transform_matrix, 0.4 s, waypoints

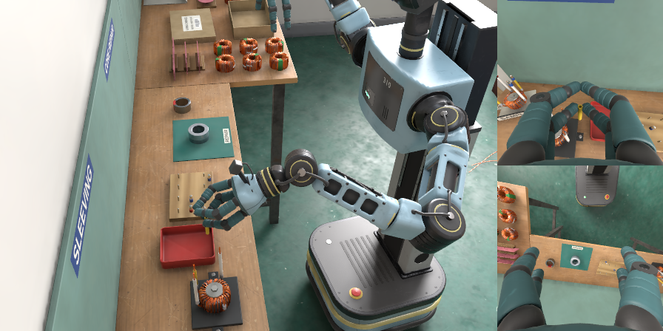R 372 -176 1193, 0 0 -100, 0 100 0, 112, tips 19 -66 131, 19 66 131, -19 66 131, -19 -66 131. L 677 305 1022, 90 -9 -42, -9 -100 0, 0, tips 19 7 130, 19 -6 130, -19 -9 131, -19 10 131. Base. Camera 792 1031 1817, -21 -71 -67, -96 29 -1
right matrix: -1.000 0.000 -0.002 0.372 0.000 1.000 0.002 -0.176 0.002 0.002 -1.000 1.193; gripper: 0.112; thumb: 0.019 -0.066 0.131; index: 0.019 0.066 0.131; middle: -0.019 0.066 0.131; ring: -0.019 -0.066 0.131
left matrix: 0.419 -0.092 0.904 0.677 -0.035 -0.996 -0.085 0.305 0.908 0.004 -0.420 1.022; gripper: 0.000; thumb: 0.019 0.007 0.130; index: 0.019 -0.006 0.130; middle: -0.019 -0.009 0.131; ring: -0.019 0.010 0.131
base: 0.000 0.000 0.000

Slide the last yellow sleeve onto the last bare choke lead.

right matrix: -1.000 0.000 -0.001 0.372 0.000 1.000 0.002 -0.176 0.001 0.002 -1.000 1.193
left matrix: 0.419 -0.004 0.908 0.674 -0.004 -1.000 -0.002 0.412 0.908 -0.003 -0.419 1.024; thumb: 0.019 0.004 0.129; index: 0.019 -0.003 0.129; middle: -0.019 -0.004 0.129; ring: -0.019 0.004 0.129
base: 0.000 0.000 0.001
